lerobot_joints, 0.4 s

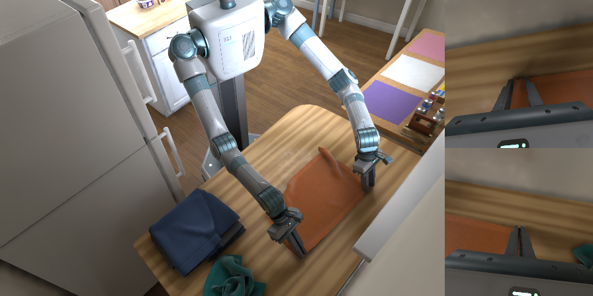R joints 43 4 -2 62 13 -71 -14, 864 -229 815, 55 14 -82, 25 -97 0, 6. L joints 54 17 -52 65 36 -83 46, 791 184 798, 29 6 -95, 20 -98 0, 32. Torso joints 754. Base. Camera 1108 -550 1882, -60 23 -76, 49 86 -12
{"right_j1.pos": 42.7, "right_j2.pos": 3.5, "right_j3.pos": -2.2, "right_j4.pos": 62.1, "right_j5.pos": 12.6, "right_j6.pos": -70.8, "right_j7.pos": -14.3, "right_grip.pos": 5, "left_j1.pos": 54.0, "left_j2.pos": 16.9, "left_j3.pos": -52.4, "left_j4.pos": 65.1, "left_j5.pos": 35.8, "left_j6.pos": -82.8, "left_j7.pos": 46.5, "left_grip.pos": 25, "t1.pos": 753.9, "forward.pos": 0.0, "left.pos": 0.0, "turn_left.pos": 0.0}

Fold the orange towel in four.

{"right_j1.pos": 42.8, "right_j2.pos": 3.5, "right_j3.pos": -2.2, "right_j4.pos": 62.0, "right_j5.pos": 12.5, "right_j6.pos": -70.7, "right_j7.pos": -14.3, "right_grip.pos": 6, "left_j1.pos": 54.0, "left_j2.pos": 16.4, "left_j3.pos": -52.5, "left_j4.pos": 64.4, "left_j5.pos": 35.7, "left_j6.pos": -82.3, "left_j7.pos": 46.4, "left_grip.pos": 16, "t1.pos": 753.7, "forward.pos": 0.0, "left.pos": 0.0, "turn_left.pos": 0.0}
